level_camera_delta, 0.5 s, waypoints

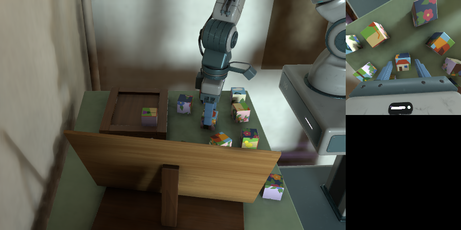R 117 569 806, -1 100 1, -26 0 -97, 62. Camera 612, 2 58 81, 100 -3 0

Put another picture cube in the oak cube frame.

R500505500500500500500
